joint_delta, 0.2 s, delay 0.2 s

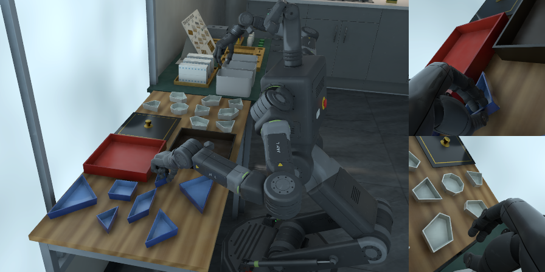R joints 135 80 -109 101 114 -70 -24, 469 -371 201, 0 0 -100, 71 70 0, 22, tips 15 28 125, 23 65 126, 6 65 125, -10 40 66, -21 39 60. L joints 132 123 -128 131 82 -45 -14, 351 384 29, 19 -8 -98, -90 39 -21, 4, tips 15 -36 124, 24 -54 125, 6 -56 125, -10 -40 66, -22 -39 60. Torso joints 173. Base. Camera -221 1313 797, 37 -79 -49, -90 -43 2

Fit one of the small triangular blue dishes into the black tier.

R500500500500500500500501t500499500i500500500m500500500l500500500 L498499493496497508496496t501486495i498508497m500507496r500500497l501500497
